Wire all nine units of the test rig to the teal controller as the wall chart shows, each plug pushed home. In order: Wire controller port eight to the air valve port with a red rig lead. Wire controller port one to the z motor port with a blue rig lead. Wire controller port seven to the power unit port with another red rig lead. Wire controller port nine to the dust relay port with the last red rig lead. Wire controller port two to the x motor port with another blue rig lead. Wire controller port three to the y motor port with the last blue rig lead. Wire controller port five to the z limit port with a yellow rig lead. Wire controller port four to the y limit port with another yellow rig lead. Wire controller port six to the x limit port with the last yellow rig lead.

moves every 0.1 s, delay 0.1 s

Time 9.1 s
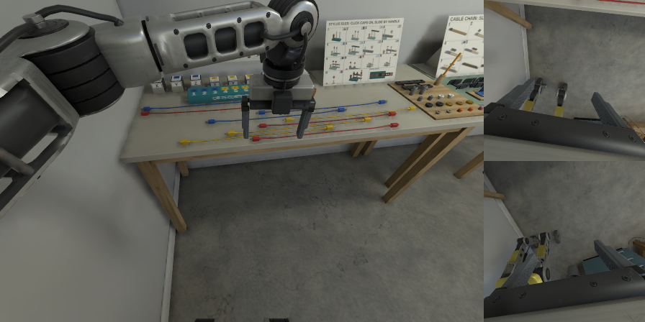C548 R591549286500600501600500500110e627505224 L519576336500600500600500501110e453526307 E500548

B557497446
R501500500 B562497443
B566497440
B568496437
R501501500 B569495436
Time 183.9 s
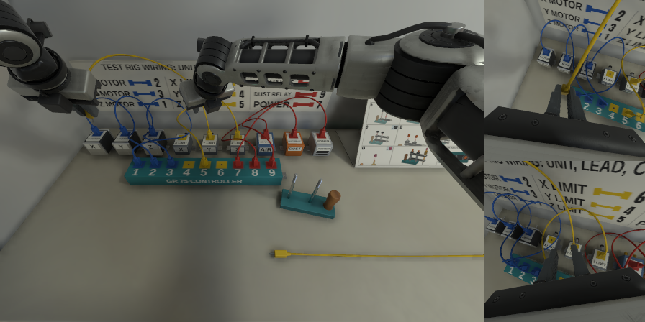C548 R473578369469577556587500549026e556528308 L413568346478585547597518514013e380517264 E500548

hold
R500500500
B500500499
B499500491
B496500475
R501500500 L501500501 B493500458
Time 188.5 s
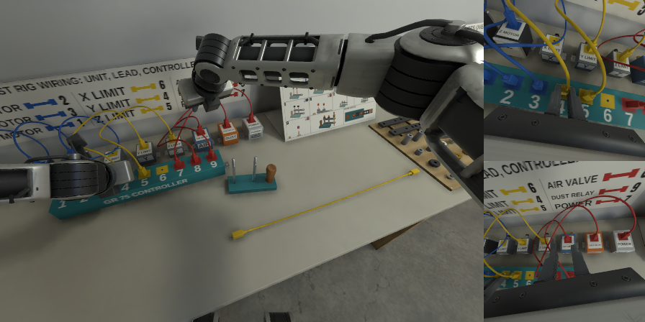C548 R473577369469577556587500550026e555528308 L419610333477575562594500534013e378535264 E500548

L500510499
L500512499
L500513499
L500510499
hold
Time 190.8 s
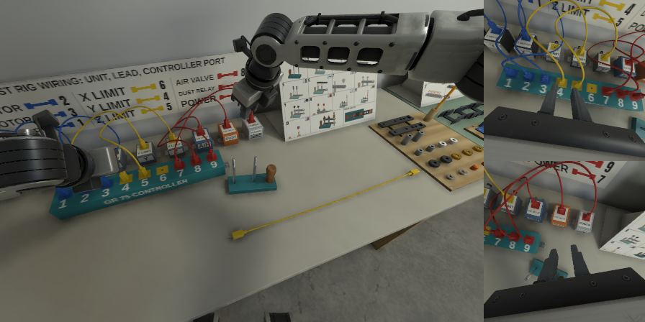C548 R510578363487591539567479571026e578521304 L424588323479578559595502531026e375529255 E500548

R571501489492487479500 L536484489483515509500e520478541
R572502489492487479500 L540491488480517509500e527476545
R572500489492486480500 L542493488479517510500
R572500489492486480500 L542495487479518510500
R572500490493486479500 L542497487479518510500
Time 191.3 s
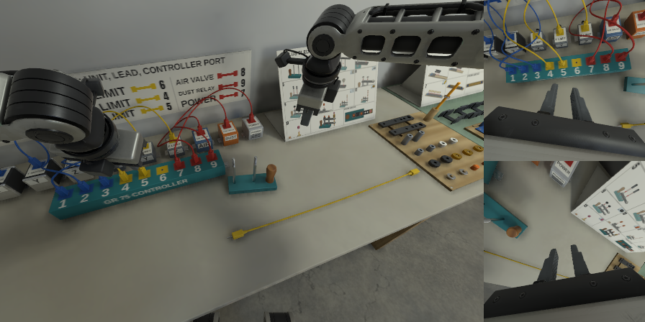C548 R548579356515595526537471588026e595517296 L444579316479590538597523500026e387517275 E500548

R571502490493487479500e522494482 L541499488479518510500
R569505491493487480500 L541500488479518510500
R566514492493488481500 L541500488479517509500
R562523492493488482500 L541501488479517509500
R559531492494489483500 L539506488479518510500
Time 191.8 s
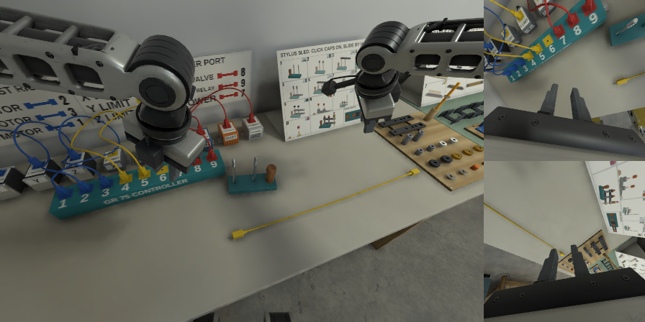C548 R586582351543588521503475597026e608517287 L466578310469595509585532457026e413512296 E500548

R557536493494489483500 L538512488479518510500e558512520
R555539493494489484500e513524489 L538523488480517509500e560511514
R554538493495489484500e513529488 L537533489481516508500e562516509
R550535493495490485500e511528488 L536541491482516508500e562531505
R544530495496492487500e507524490 L535545491482516508500e561541499
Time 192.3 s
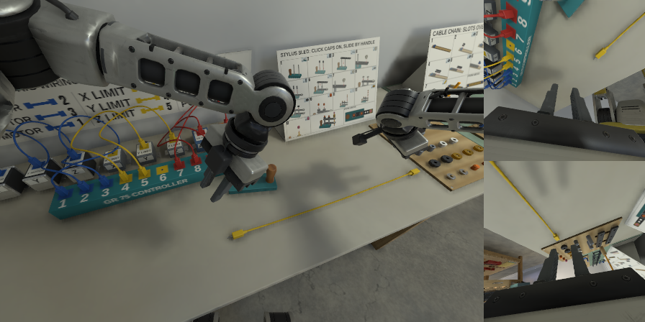C548 R617601347564574523477491597026e615528280 L487588303452587486560521422026e445518306 E500548

R532523497497494491500e504516494 L531544491483515508500
R521515498498496494500e501508498 L527538493486513507500
R509506499e501502498 L519528496490509504500
R502501500500499499500 L512518498494506502500
L505509499498503501500
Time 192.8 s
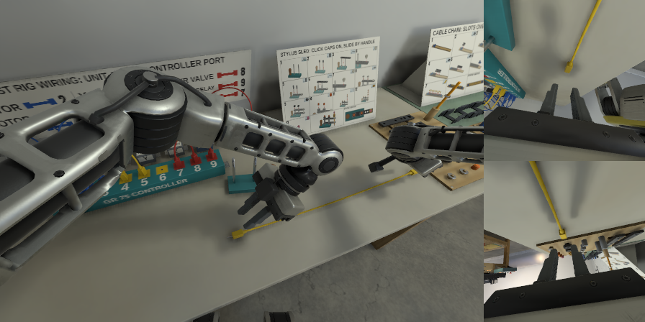C548 R633611345572564526466500594026e617535277 L503608299436573476537501407026e473538302 E500548

hold
hold
L500500501
L500500501500500500500
L500500500
hold
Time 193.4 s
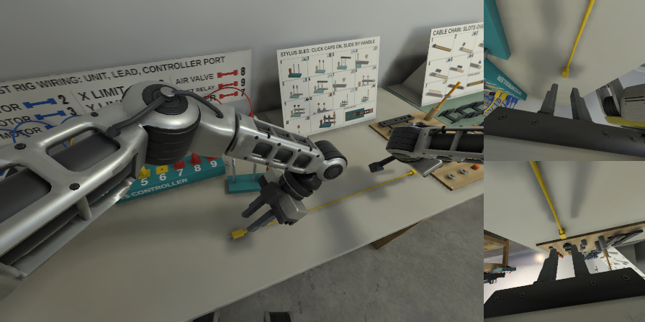C548 R633611345572564526466500594026e618535277 L505610299435572476534500406026e476541301 E500548

hold
hold
R499500500
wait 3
R503504501 L498505500
R507510502 L495511499
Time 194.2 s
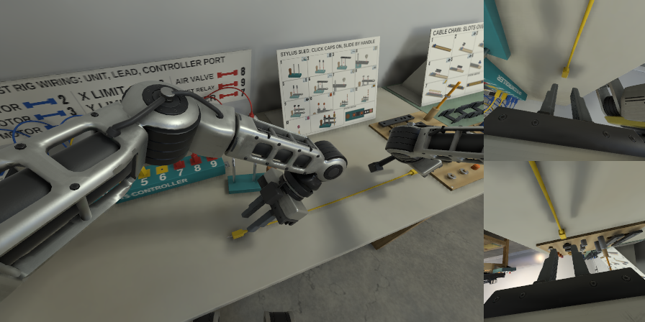C548 R632611346572564526466500594026e617535278 L505610299435572476534500406026e476541301 E500548

R511517503 L491518497
R513521504501501501500 L488522496
R512520504 L488522497
R510517504 L491519498
R507511502 L495513498
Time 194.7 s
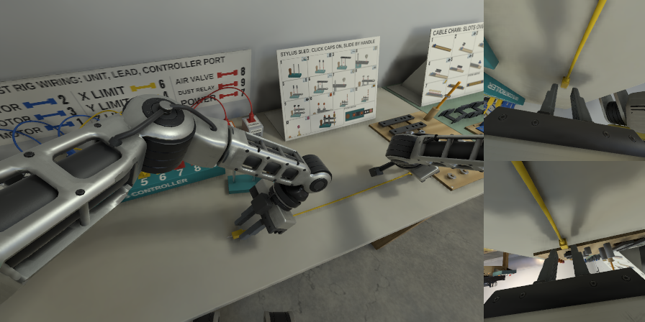C548 R638620347572565526467499594026e615539280 L500620298435572476534500406026e473546301 E500548

R503507501e499508499 L497507499
L498503500
L499502500
R501503500
R501503500500499500474 L499502500500501500474
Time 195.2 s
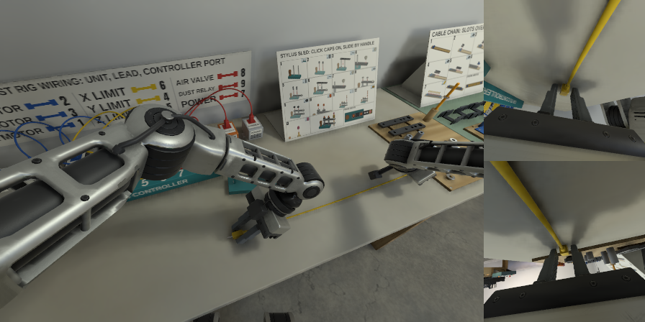C548 R640623348572564526467499594026e615543280 L498624297435572476534500406026e472548301 E500548

hold
hold
hold
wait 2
R499497501 L501496500
R497489501500500501500 L501488501
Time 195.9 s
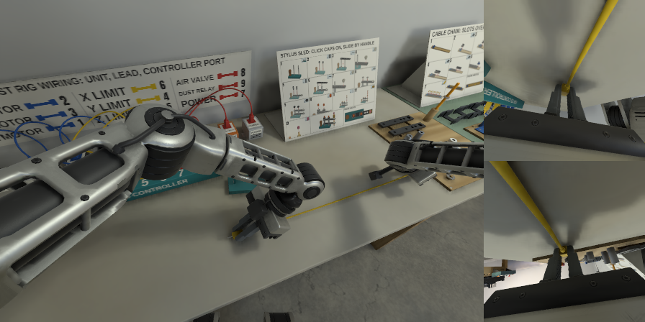C548 R640623348572564526466500594013e615543279 L498624297435572477533500406013e472548301 E500548

R490477500500501501500 L498476502501499499500
R481467499501502502500 L491467503502499497500e481471511
R471461501501503504500 L481460504503499494500e468461514
R463458502501504505500e501489501 L472456505503499492500e453459513
R456456504502504506500e498484505 L464453505504498491500
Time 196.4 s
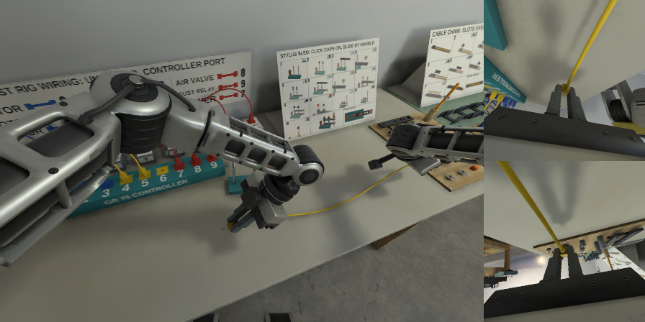C548 R632611348570567525469497595013e617537277 L494611299438576479534502406013e463537305 E500548

R452456504502504507500 L460452505505498490500
R450456504502505507500 L458452505505498490500
R450457504502505507500 L457453506504498490500
R450457505502505508500 L458452506505498490500
R450457504502505508500e481480518 L457453506505499490500
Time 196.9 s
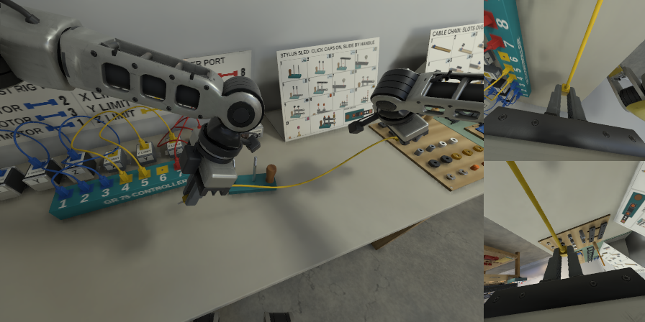C548 R606586350563574523477489597013e614528282 L473584301455588485538503407013e429515303 E500548

R448461504502506509500 L456456510505499490500
R445467503503507510500 L456461515505498489500
R441478502504508513500 L454468522505498489500
R437485501505510516500 L453474528506498489500e459505461
R433492500505511518500 L452479533506498489500e467507465
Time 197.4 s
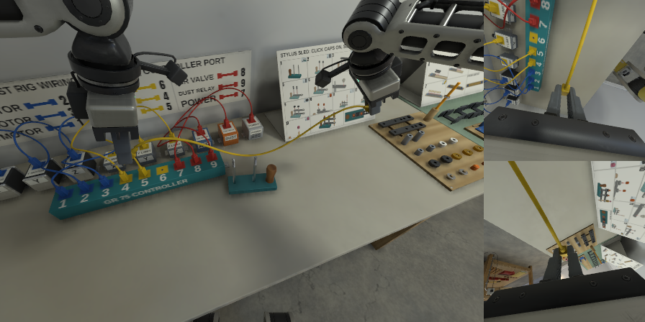C548 R577567352551584521492481598013e602520292 L449562308476597494541504409013e396509283 E500548

R431495500506511519500 L451482536506498489500
R430497501506512519500 L450483538507498489500
R430496500506512519500e469500515 L450483538507498489500
R430496500506512519500e469500513 L450482538506498489500
R430495500506512520500e470502511 L451483538506499489500
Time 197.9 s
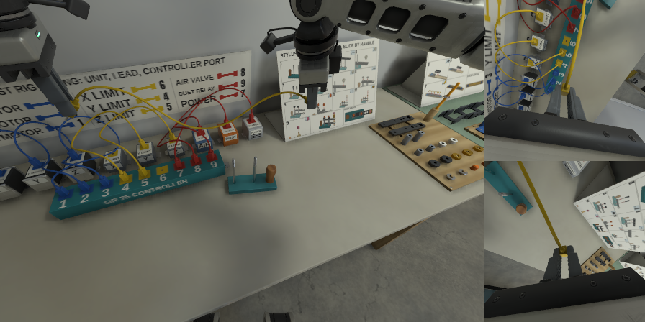C548 R539564351524594522521473594013e586520301 L422551327497600504546505411013e383514268 E500548

R430496500506512520500 L453485538507498489500
R431497500506512519500 L457488536507498488500
R432501498506511518500 L466499532507498488500
R433506495506511518500 L477511527508498487500
R434510492506511518500e470511504 L490525522508497486500
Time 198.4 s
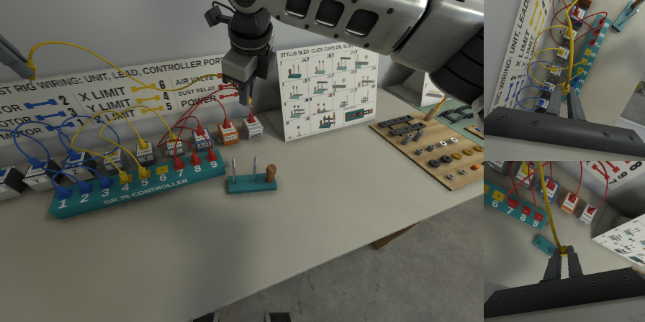C548 R501562351496595530551476583013e568523307 L398544346520597516549504413013e383516269 E500548

R435515490506511518500e468513503 L499535517509497485500
R435518489506510517500e466517501 L504540514509498484500
R436519488506510517500e465518499 L506542513508498483500
R438520489506510517500 L506543513508497484500
R443523490505509515500 L505544512508497485500
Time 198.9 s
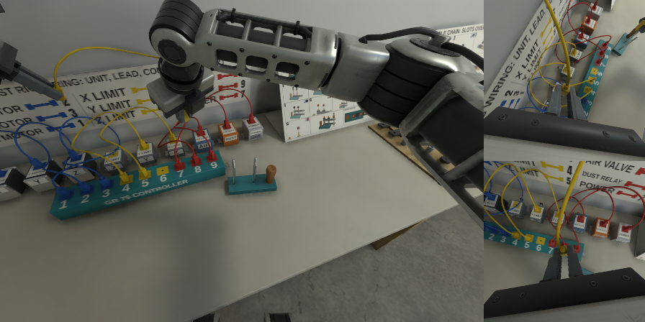C548 R465570345474586543573488568013e549531307 L396563355545583532554503416013e380527267 E500548

R454531492504507512500 L504548509506498488500e500519500
R466540494504506509500 L503553506504499491500e503519505
R481547497503503506500 L502554504503499495500e504521508
R493551499e494525493 L501553502e506521508
R500545501501500500500 L500545500
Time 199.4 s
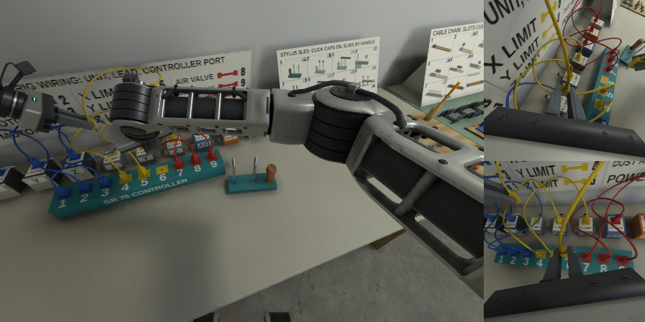C548 R442591341463577552582500557013e534546302 L398592359559569541557500418013e382540268 E500548

R501535500 L501535500500500500500
R501524500 L500523500
R501513500500500500500 L500513500
R501506500 L500506499
hold
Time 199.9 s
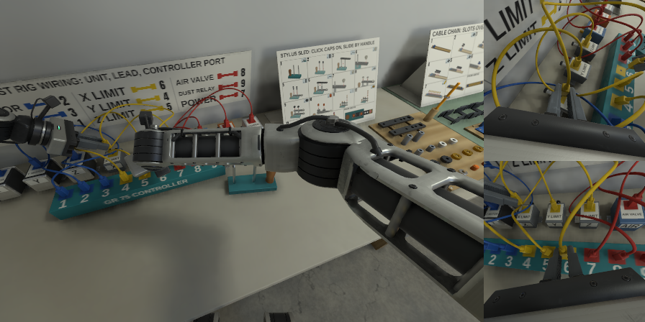C548 R442606341463576553582500557013e533553300 L398607359559569542557500418013e384546271 E500548

hold
hold
hold
hold
hold
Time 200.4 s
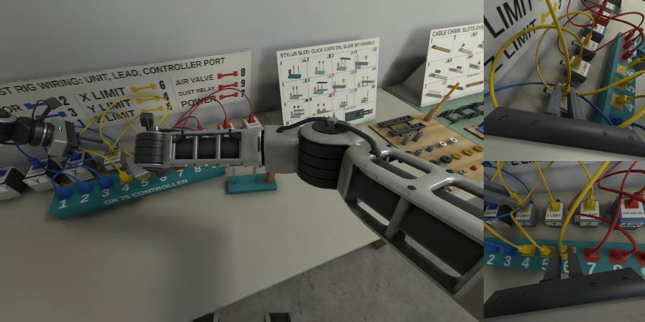C548 R442606341463576553582500557013e533553300 L398607359559569542557500418013e384546271 E500548

hold
hold
hold
hold
hold
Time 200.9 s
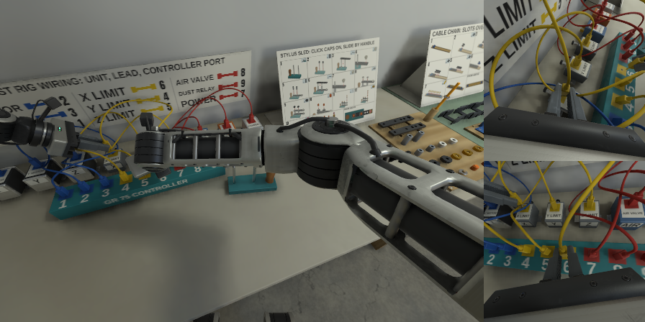C548 R442606341463576553582500557013e533553300 L398607359559569542557500418013e384546271 E500548

L500499500
L500495500
L500489500
L500481500
L500474500
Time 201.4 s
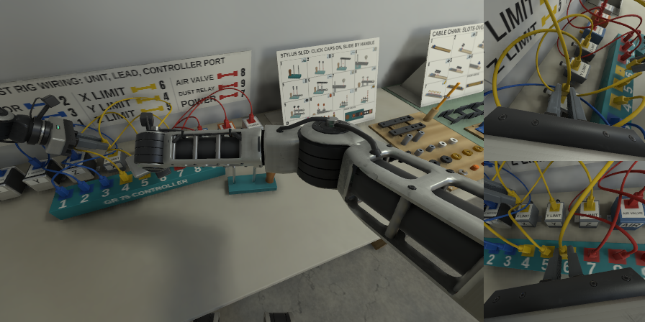C548 R442606341463576553582500557013e533553300 L398605359559569542557500418013e383545270 E500548

L499467500
L498462500e495483493
L497462499e495483496
R500500500 L497466498
L497475499
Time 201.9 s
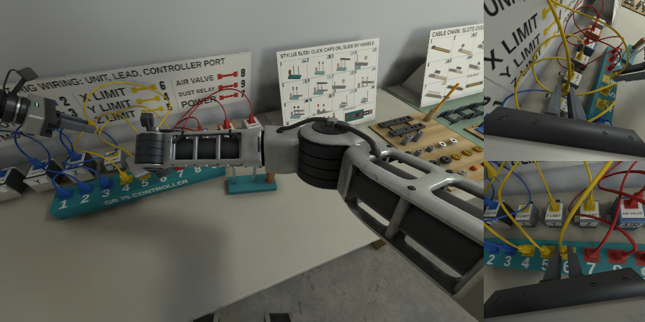C548 R442606341463576553582500557013e533553300 L397585359559569542557500418013e380536266 E500548

L498483499
L499492500
hold
hold
hold
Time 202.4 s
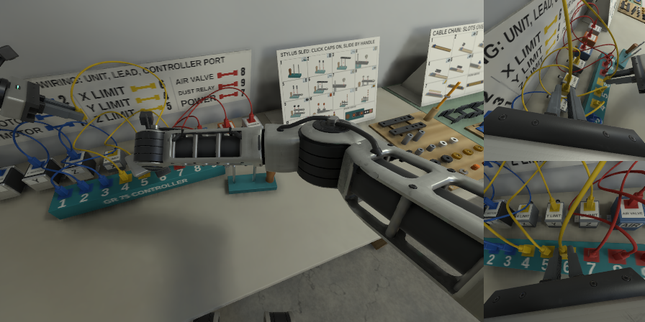C548 R442605341463576553582500557013e533553300 L396578359559569541557500418013e380534266 E500548

hold
hold
hold
hold
hold
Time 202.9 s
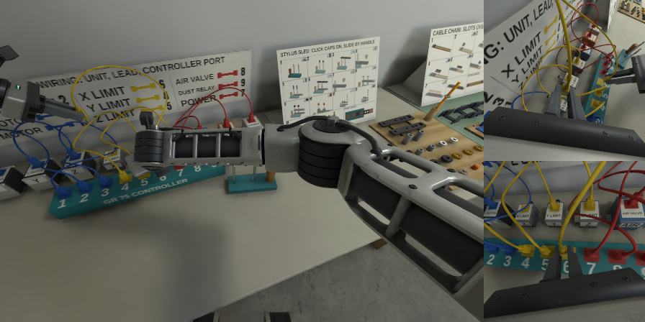C548 R442605341463576553582500557013e533553300 L396578359559569542557500418013e380534266 E500548

hold
hold
hold
hold
hold
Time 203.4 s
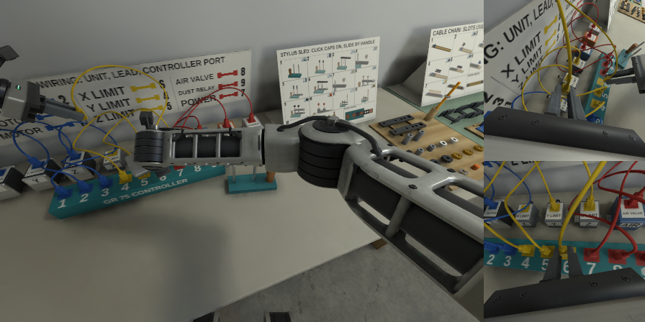C548 R442605341463576553582500557013e533553300 L396578359559569541557500418013e380534266 E500548

hold
hold
L497508499
L493519497
L490530496
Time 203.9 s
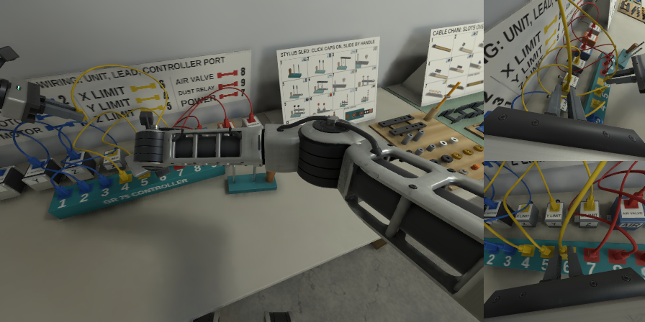C548 R442605341463576553582500557013e533553300 L395579359559569541557500418013e380535266 E500548

L490535497
L493536498
L497535499
L499533500
L500529500
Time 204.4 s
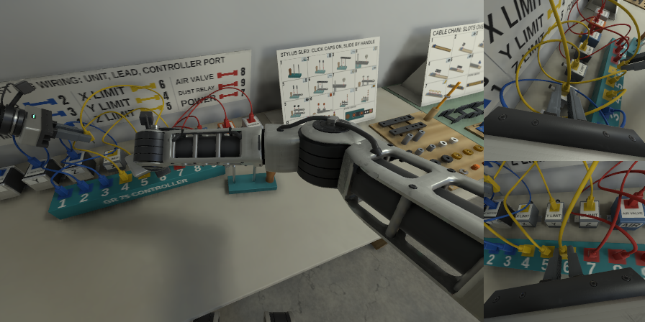C548 R442605341463576553582500557013e533553300 L391599357559569541557500418013e383544269 E500548

L502519500
L504509502
L510503504
L514501505
L512499504
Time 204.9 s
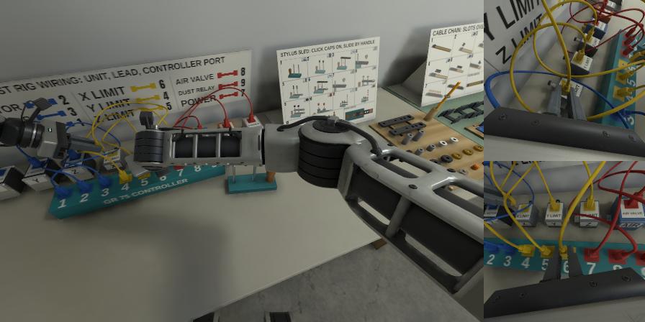C548 R442605341463576553582500557013e533553300 L395607358559569541557500418013e384546270 E500548

L509499503
L506499502
hold
hold
hold
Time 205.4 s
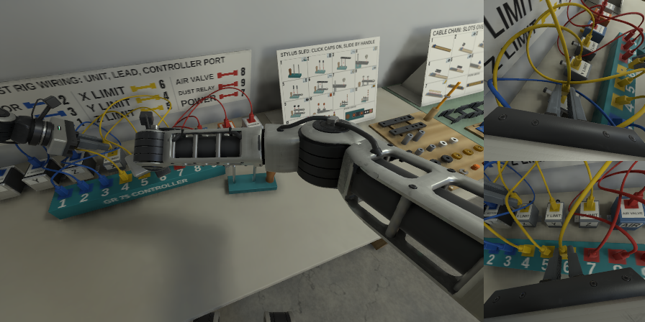C548 R442605341463576553582500557013e533553300 L398606359559569542557500418013e384546270 E500548

hold
hold
hold
hold
R501501501 L499502500
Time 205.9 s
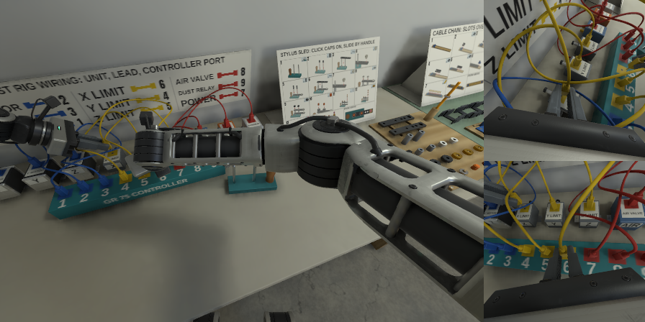C548 R442605341463576553582500557013e533553300 L398606359559569542557500418013e384546270 E500548

R502502503 L498503501
R502504503501501500500 L498505501
R501505501 L499506500
R500505500500500500500 L500506499
R500506500 L500506500
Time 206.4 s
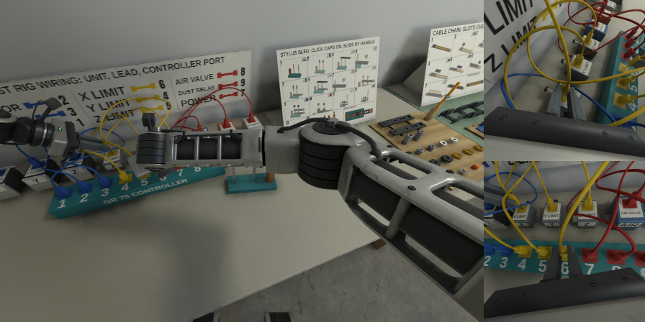C548 R443607342463576554582499557013e533554300 L397608360559569541557500418013e385547271 E500548

R500506500 L500507500
R500506500 L500507500
R500508499 L500508500
R500510499e497499499 L500509500
R500509499e498499499 L500510500
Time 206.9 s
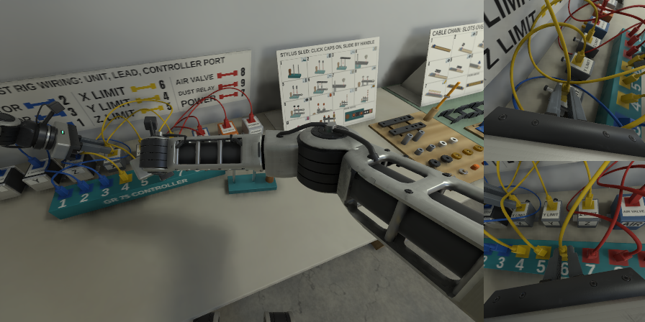C548 R443609343463575554582499557013e533555300 L397610360559569541557500418013e385549272 E500548

R500508499 L500510500
R500510499 L500512500
R500512499 L500514500
R500514499 L500515500
R500516499 L500517500
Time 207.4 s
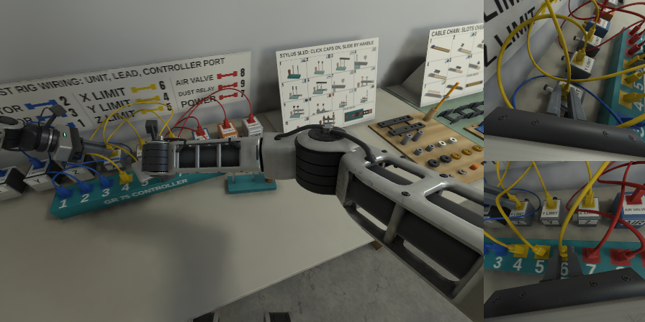C548 R442611343462574555582499557013e532556300 L397612360559569542557501418013e386550274 E500548

R500513499 L500514500
hold
R499502502500500500500 L499503501
hold
hold
